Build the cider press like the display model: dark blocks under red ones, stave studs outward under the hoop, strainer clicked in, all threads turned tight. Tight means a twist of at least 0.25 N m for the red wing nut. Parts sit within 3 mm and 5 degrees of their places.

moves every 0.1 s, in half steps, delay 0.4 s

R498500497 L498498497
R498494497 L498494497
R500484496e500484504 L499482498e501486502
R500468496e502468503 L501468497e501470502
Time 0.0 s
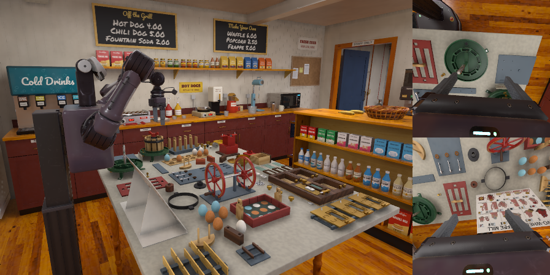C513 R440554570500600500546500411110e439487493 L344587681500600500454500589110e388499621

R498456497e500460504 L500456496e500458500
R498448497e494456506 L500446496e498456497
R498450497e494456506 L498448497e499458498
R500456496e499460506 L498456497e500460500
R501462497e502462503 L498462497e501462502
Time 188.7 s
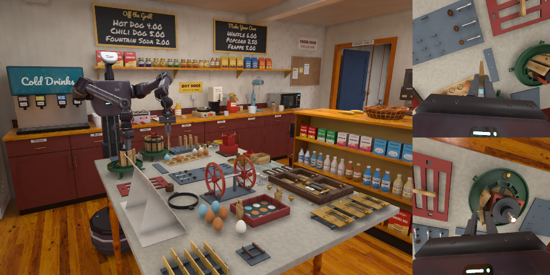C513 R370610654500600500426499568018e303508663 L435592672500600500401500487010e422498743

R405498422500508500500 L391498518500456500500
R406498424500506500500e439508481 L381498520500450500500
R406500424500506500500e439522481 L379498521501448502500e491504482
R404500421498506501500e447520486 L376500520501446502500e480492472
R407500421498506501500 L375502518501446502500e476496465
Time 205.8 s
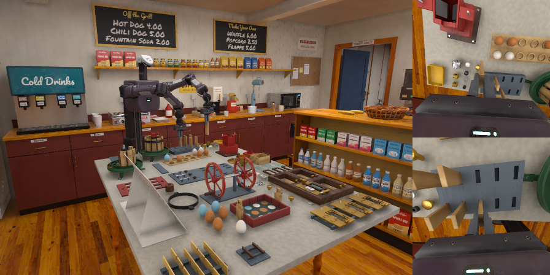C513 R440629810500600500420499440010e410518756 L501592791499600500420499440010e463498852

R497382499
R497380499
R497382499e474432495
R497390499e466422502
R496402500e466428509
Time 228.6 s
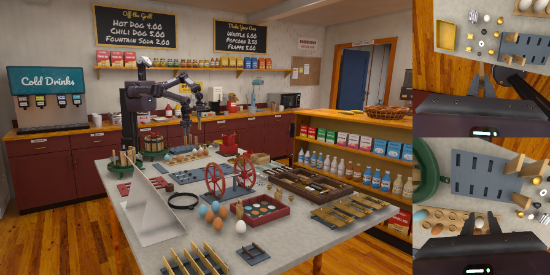C513 R456616786500600499564500577029e405519737 L484592852500600499420499440010e442495906

R486504565500514500500e519496554
R492516536500508500500e512506535
R494524513
R497518502
R497506499502500499500
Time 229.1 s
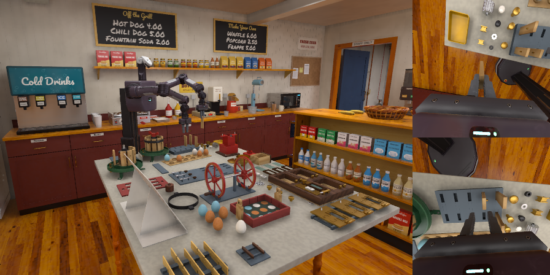C513 R451617815500600499578500563029e415519756 L489592866500600499420500440010e439497916

hold
hold
hold
hold
hold
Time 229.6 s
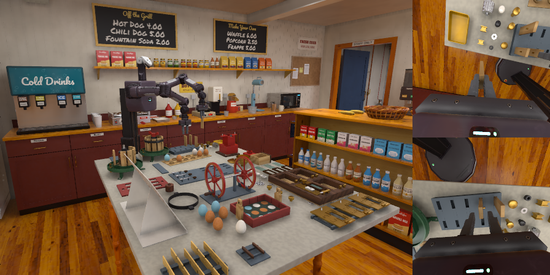C513 R451621819500600500579500561029e417521761 L489592866500600500420500440010e439497916

R499498494 L497498495
L496498493
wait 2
R497500499
hold
R496514500
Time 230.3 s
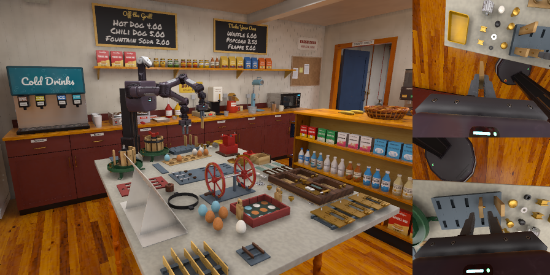C513 R451621818500600500579500561029e416521760 L489592865500600500420500440010e439497916

R496532500
R496540498
R496536498
R497520499
R497506499
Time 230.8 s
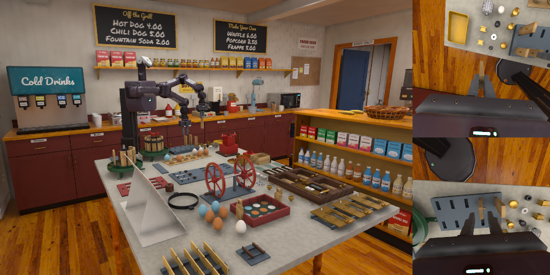C513 R451623819500600500579500561029e417522761 L489592865500600500420500440010e439497916

hold
R496498498500502500471
hold
R497498499500500500500
hold
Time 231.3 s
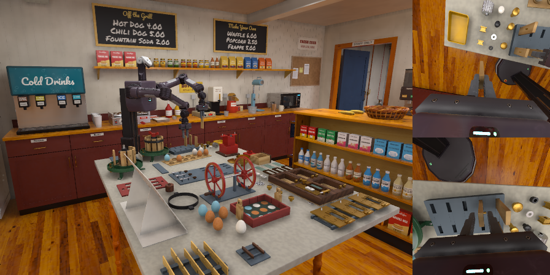C513 R451630819500600500579500561029e417526762 L489592865500600500420500440010e439497916

hold
hold
hold
hold
R497474499
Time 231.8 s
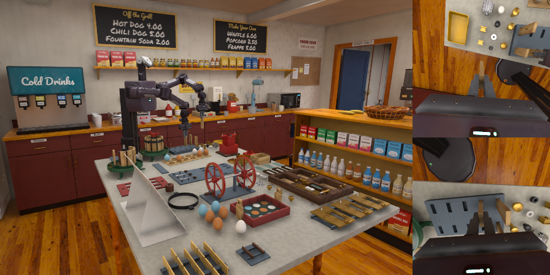C513 R451630819500600500580500560010e417526762 L489592865500600500420500440010e439497916

R497444499
R496414498
R496392498e493424493
R496380498e488406500
R497376499e482402504
R497382499e475402509
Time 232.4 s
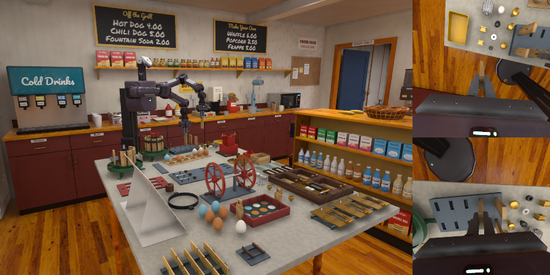C513 R451622819500600500580500561010e417523761 L489592865500600500420500440010e439497916

R496394498e472414512
R496420498e479444508
R499448498e485464509
R499474498
hold
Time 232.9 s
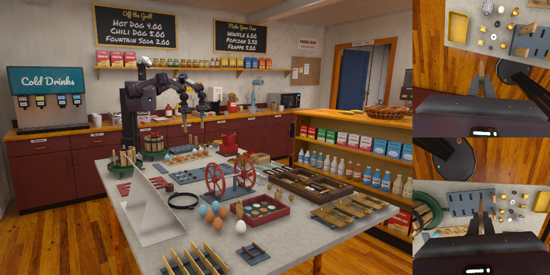C513 R451589819500600500580500560010e412498760 L489592865500600500420500440010e439497916

hold
hold
hold
hold
hold
hold
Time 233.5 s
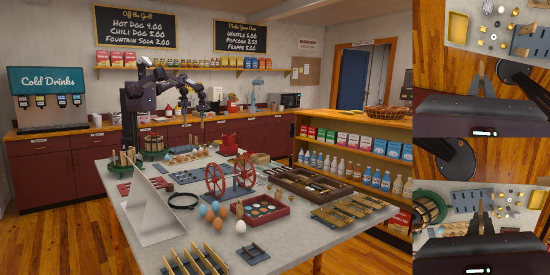C513 R451580819500600500580500560010e408488761 L489592865500600500420500440010e439497915

B500498498
B501492490
R495498496 B503484478
B504475466
B505466456
B505459447
B506454439
B506449432
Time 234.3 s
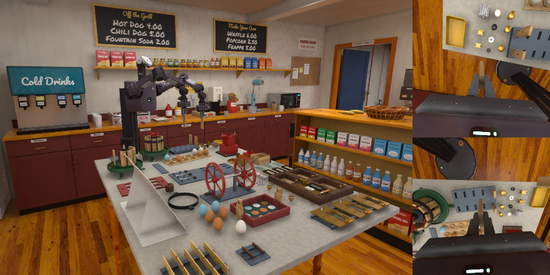C513 R450580813500600499582501558010e405488755 L490592858500600499419499442010e441497909

B506446428
B505444426
B506443424
B506443424
B506445426
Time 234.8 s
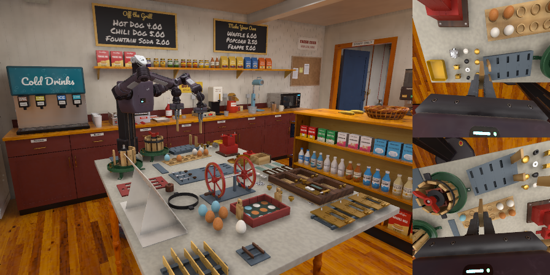C513 R437580766500600500592500539010e380488720 L486592802500600500408500461010e449497863

B505448431
B505453437
B505458445
B505465453
B504473463
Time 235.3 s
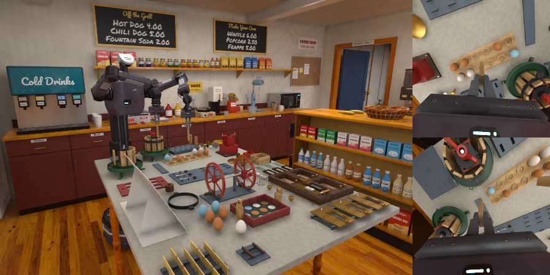C513 R404580712500600500599500511010e338488684 L461592732500600500401500489010e444497801

B503481474
B502489485
hold
hold
B500500500
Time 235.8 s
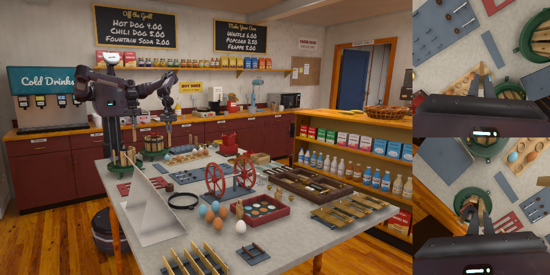C513 R372580680500600500600500491010e302488667 L432591689500600500400500509010e430497760

hold
hold
hold
hold
R498496504
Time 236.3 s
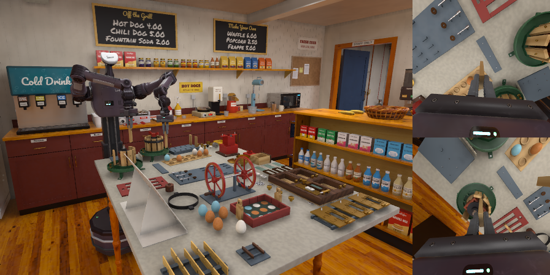C513 R369580678500600500599500488010e298488666 L429592685500600500401500512010e428497755

R498488504500494500500
R495480503500484500500
R485484502500462500500
R477492500500438500500
R471498502500418500500
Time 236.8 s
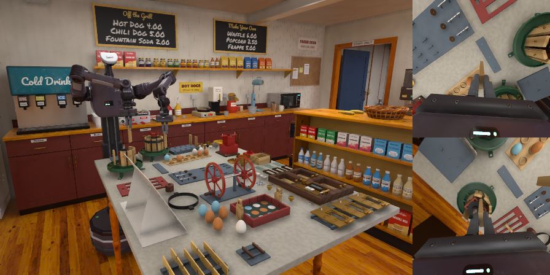C513 R368580677500600500599500488010e297488665 L428592683500600500401500512010e428497755

R468502501500406500500e481476507
R469506503500400500500e480474510
R468508506500398500500e481478507
R467512504500398500500e483482506
R468516501500400500500e485484507
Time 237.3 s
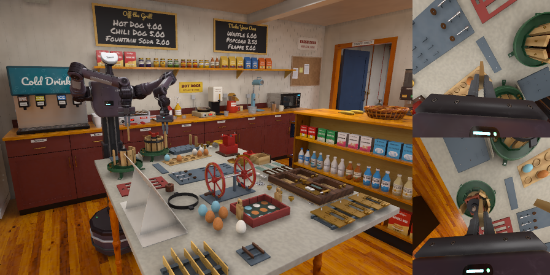C513 R365577677500600500594500533010e294484666 L428592684500600500401500512010e428497755

R469524503500400500500e490486506
R469532503500398500500e494490506
R467544504500400500500e502496503
R469556503500406500500e512504500
R475564501500422500500e521514496
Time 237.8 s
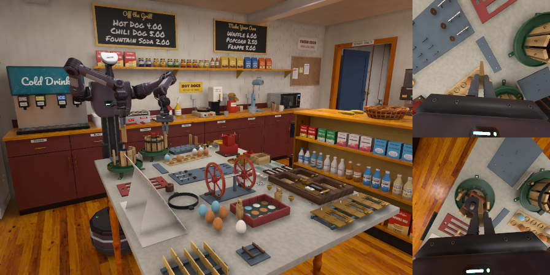C513 R356580678500600500526500597010e288478669 L428592684500600500401500512010e428497755

R480568503500442500500e527526490
R487566501500464500500e523544476
R491562501500478500500e519554470
R494552501e514552473
R496540500500496500500e509546476
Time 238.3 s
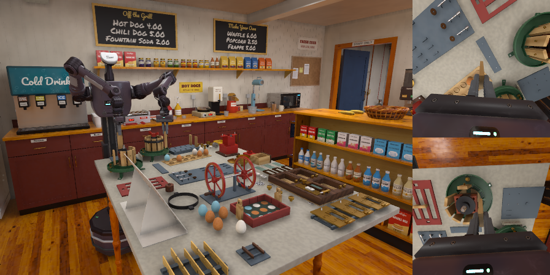C513 R349594678499600500441500581010e290477669 L428592684500600500401500512010e428497755

R497522502e505530485
hold
hold
hold
hold
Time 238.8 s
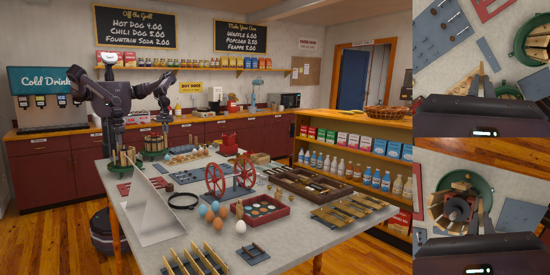C513 R347610678499600500426499567010e294490663 L428592684500600500401500512010e428497755

hold
hold
hold
R497498499
hold
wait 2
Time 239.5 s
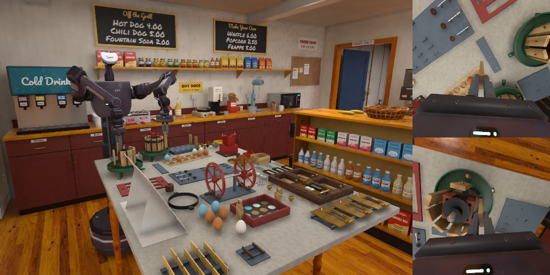C513 R347611678499600500426499567010e294491662 L428592684500600500401500512010e428497755

R493506500
R489514497499500498500e494522487
R492516498e492528484
R494514499e500526488
R497518499
R497522502
R497520502
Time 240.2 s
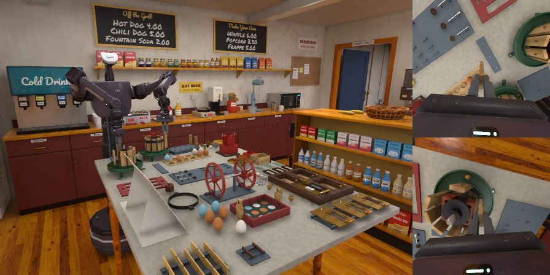C513 R346613678500600500426500567010e293492661 L428592684500600500401500512010e428497755

R498514501
R498508501
hold
hold
R497500502500500500510
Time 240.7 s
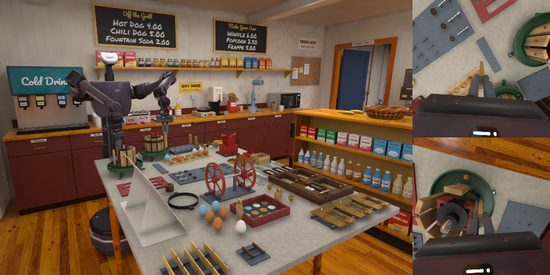C513 R346618678500600500426500567010e294498659 L428592684500600500401500512010e428497755

R497500502500500500508
hold
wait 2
R497500499
R497486499 L496486500
R496462500 L494464501
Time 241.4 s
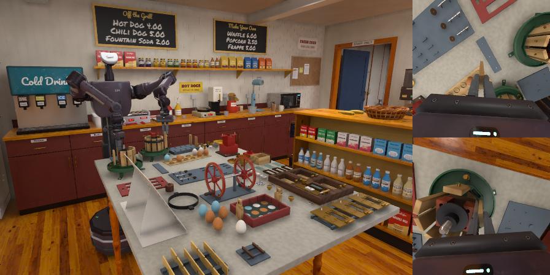C513 R346619678500600499426500567010e295498659 L428592684500600500401500512010e428497755

R494448494 L485444502500492500500
R488450481 L469434503500478500500
R475464459500502500500 L444444501502460499500
R465482432e440510476 L417466499502442499500e487482487
R455496408502504499500e424538465 L397484498500426500500e483482480
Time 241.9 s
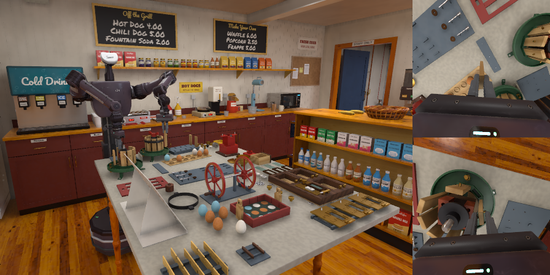C513 R346615678500600500426500567018e293496659 L428589684500600500401500512010e427495756

R445500393502506499500e418546466 L384494499500414500500e484494474
R443500389500506500500e423546475 L379498502500410500500e488506465
R444498391498504501500e438538484 L380498504500408500500e484510456
R447498394498504501500e449536489 L382498503499408503500e476504449
R450498397498504501500 L384500503499410503500e463490448
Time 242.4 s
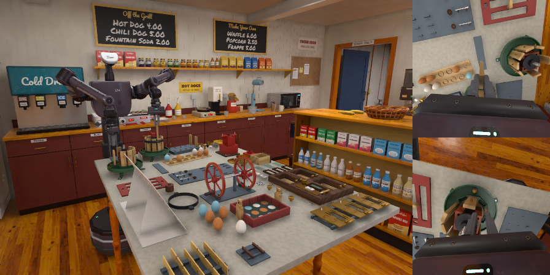C513 R340607663500600500427500569018e278495655 L411577684500600500405500468010e425490755

R448500396500504500500 L389504503501414502500e454480448
R447500392500506500500 L393512502500418500500e445474449
R447498392 L409530505500430500500e452492449
R449498395497504499500 L436554502499448503500e470522451
R456506405497504499500 L462572503499466503500
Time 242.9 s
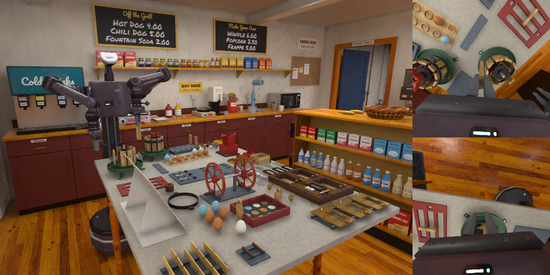C513 R325608633500600500431500572018e260504651 L378577684500600500462500407010e419489744

R467520424498504501500 L486580504498484501500
R478532450 L498582504e503558470
R488538477 L500582504
R495532496 L500574504500500500500
R497514502 L500556504
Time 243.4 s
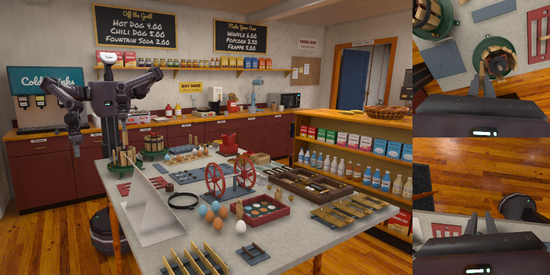C513 R310609603501600501434500575018e260507650 L357588684500600500518500402010e408491731

L500534504
hold
hold
hold
hold
